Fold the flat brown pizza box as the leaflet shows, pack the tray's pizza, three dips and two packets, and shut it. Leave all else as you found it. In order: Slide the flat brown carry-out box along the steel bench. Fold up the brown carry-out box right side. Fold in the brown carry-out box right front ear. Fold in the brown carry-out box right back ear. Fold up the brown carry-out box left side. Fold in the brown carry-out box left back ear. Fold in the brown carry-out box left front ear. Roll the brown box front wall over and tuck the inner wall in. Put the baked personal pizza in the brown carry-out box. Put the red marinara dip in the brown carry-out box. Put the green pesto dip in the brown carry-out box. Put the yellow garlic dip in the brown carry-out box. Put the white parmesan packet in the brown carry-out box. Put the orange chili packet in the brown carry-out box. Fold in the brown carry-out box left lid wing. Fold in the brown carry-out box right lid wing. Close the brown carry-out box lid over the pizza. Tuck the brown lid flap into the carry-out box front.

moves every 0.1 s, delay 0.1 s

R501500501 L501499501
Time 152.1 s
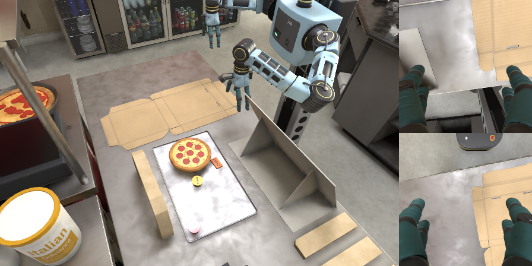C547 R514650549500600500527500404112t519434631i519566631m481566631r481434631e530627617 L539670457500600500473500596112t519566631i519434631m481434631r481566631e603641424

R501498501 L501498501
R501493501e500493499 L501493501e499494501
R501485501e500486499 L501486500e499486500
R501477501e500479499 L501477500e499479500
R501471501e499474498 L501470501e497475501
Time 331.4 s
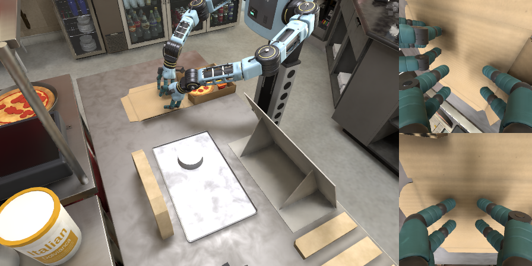C547 R454698510472595487545501411030t519478631i519524630m481523631r481477631e499629586 L460692482442575531537558428047t518532631i519469631m481469631r481531631e565629464

Rt502488502 L519479465506501503500t500499500
L523492456508502504500
Ri500508502 L520508461507502503500
L512525476
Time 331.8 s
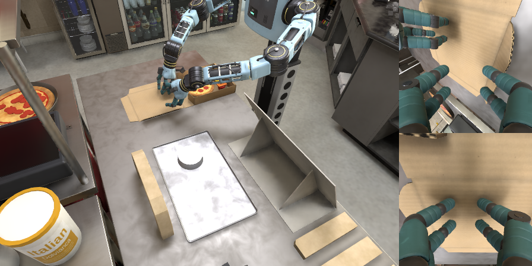C547 R454698510472595486545500411030t519477631i519524631m481523631r481477631e499629586 L465683471440571537534564431047t518531631i519469631m481469631r481531631e573628457

Rt501489502 L505530490
L501522499
L500511501
hold
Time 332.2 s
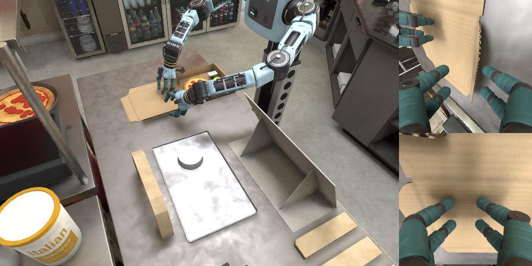C547 R454698510473595486545500411030t519477631i519524631m481523631r481477631e499629586 L467691467440569540532567433047t518531631i519469631m481469631r481531631e573632459

L499501501500500500500
hold
Ri500508502
hold
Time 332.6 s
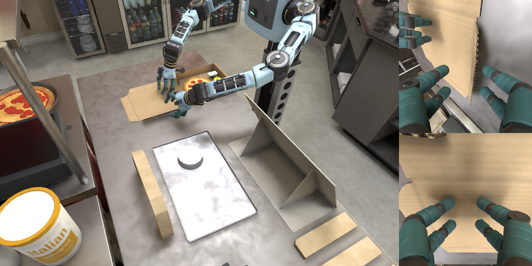C547 R454698510472595486545500411030t519477631i519524631m481523631r481477631e499629586 L467691467440569540532567433047t518531631i519469631m481469631r481531631e573632460

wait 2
L498501501
hold
L498501501
hold
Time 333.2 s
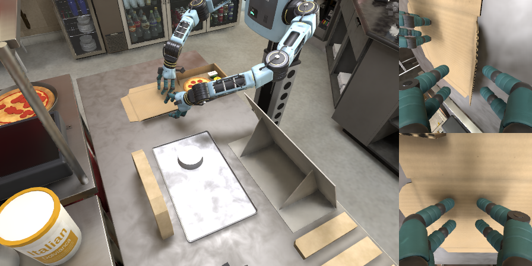C547 R454698510472595486545500411030t519477631i519524631m481523631r481477631e499629586 L467691467440569540532567433047t518531631i519469631m481469631r481531631e572633460

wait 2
Ri500507502 L496502505
L494502509
L491502511499500499500
Ri500507503 L490501511498500499500
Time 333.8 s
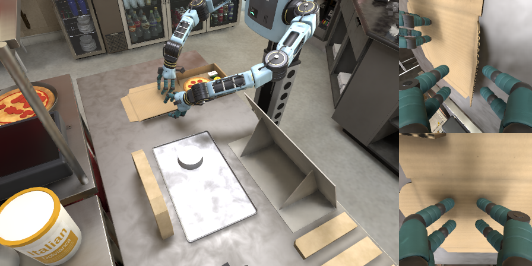C547 R454698510472595486545500411030t519477631i519523631m481523631r481477631e499629586 L466692468440569540532567433047t518531631i519469631m481469631r481531631e571633461

L490499510497500499500
L490497511497500499500
Rt500490502 L491495512497500499500
L491494513497500499500e492491502
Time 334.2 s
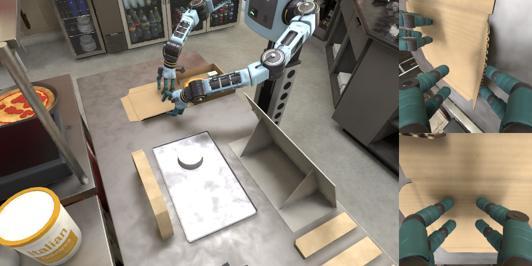C547 R454698510473595486545500411031t519476631i519523632m481523631r481477631e499629586 L464692471440571538533565431048t518532631i519469631m481469631r481531631e569632462

Ri500508502 L492495514498500499500t500498500
Rt500491502 L491496515498500499500t500497500
L491498516t500496500
L491500516498500499500t500495500
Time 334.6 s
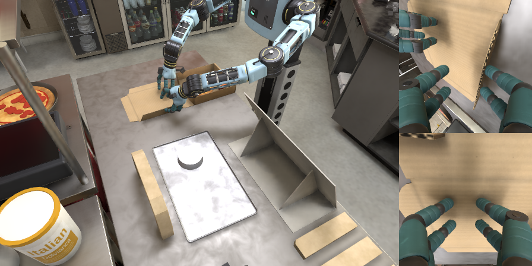C547 R454698510473595486545500411031t519476632i519523632m481523631r481477631e499629586 L461690475441573536534562429050t518535631i519469631m481469631r481531631e566629463

Rt500492501i500508501 L491502516t500494500
L492503515499500499500t500493499
L492505515499500499500t501492499
Rt501494502i500509502 L493507515499500499500t501491499
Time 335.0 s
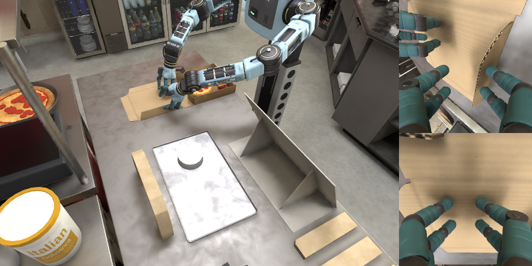C547 R454698510472595487545500410031t518474631i519522631m481523631r481477631e499629586 L460690478442574534534560428051t518535631i519469631m481469631r481531631e564629465

Rt501495502i500510502 L493509514t501490499
Rt501496502 L494511514500500500500t501489499
L494512513t501489499
Rt500497501i500510502 L495513511t501489499
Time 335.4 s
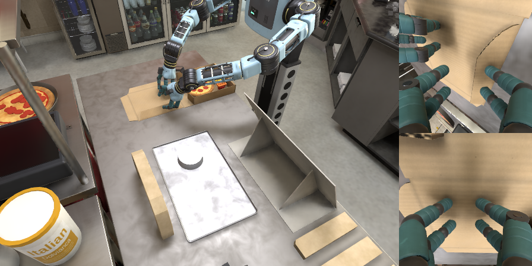C547 R454698510472595487545501411031t519475631i519522631m481523631r481477631e499629586 L458692481443576532535558426046t518531631i519469631m481469631r481531631e562629467

Ri500510502
Lt501499501
L499504502t500502501
Rt500496502 Lt500505502
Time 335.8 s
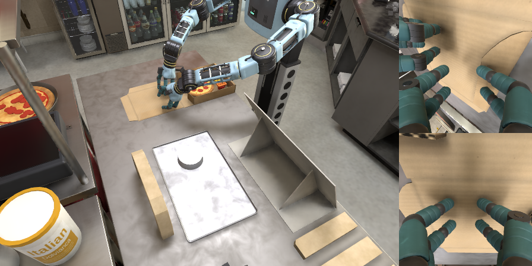C547 R454698511472595487545500411031t519476631i519524631m481523631r481477631e499629586 L457694483443575533534558426038t519523630i519469631m481469631r481531631e561631469

Lt500506502
Ri500508502 Lt500508502
Lt500509501
Rt501496501 Lt500510501
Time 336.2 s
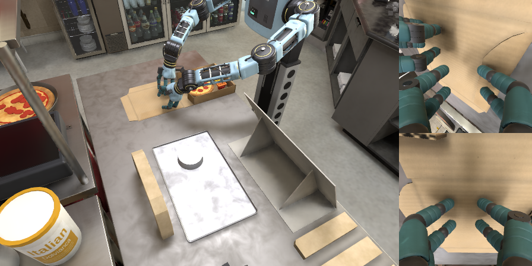C547 R454698511472595487545501410031t518477631i519524631m481523631r481477631e499629586 L457694484443575533534559427040t519524631i519469631m481469631r481531631e561631469

Ri500507502 Lt500511501
Rt501487500i500516501m500508500r500491500 L501499498498500499500t500499501i500505500m500505500r500495500
Rt501485500i500518501 L504493496495500497500t500498501
R502510501t501484500i500519500 L507489494490500494500i500505500r500495500
R502506502t500485501i500521501 L508491492484501491500t500499500i500505500m500505500r500495500
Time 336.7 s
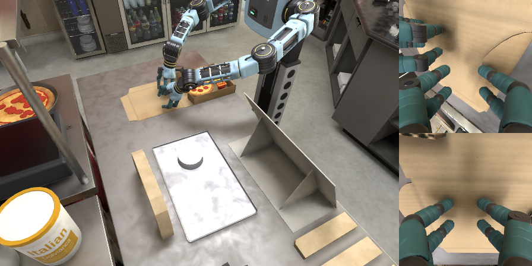C547 R454699511473595486545500411036t519472630i519525630m481529631r481471631e499629586 L458693483444577531536556425035t519523631i519472631m481472631r481528631e562628467

R501502504500501500500t500487501i500520501 L508498491477501487500t500498499i500505499m500505499r500495499
R500496506i500517501m500501500 L507507490471501483500t500494498i500512497m500511497r500488497e476475518
R500491507499502501500t500497501i500505501m500497500r500503500 L507513489466500481500t500501500i500502500m500502500r500498500
R501485507499502501500t500516498i500477497m500481496r500519496 L507515487463500479500t500503502
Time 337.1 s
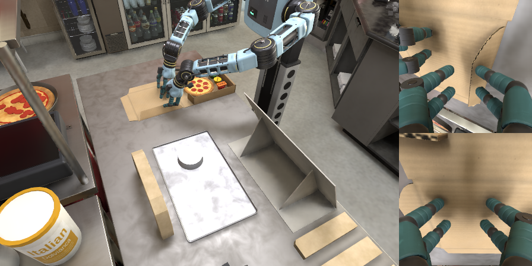C547 R453698512473595487544500410063t519460631i519540631m481531631r481469631e499629587 L460692480454588514540534415027t519520630i519478631m481478630r481522631e559622468

R497484512494502498500t500532492i500453486m500464486r500536486 L506511489468500483500t500506502i500496501r500504501
R488486519484502493500t500502499i500499499m500504500r500496500e484499542 L504504494479500489500t500503501
R479488526474502490500t500499501i500502500m500509502r500492502 Lt500500499
R473489530468502488500t500487504i500519505m500523506r500477506 L502500500
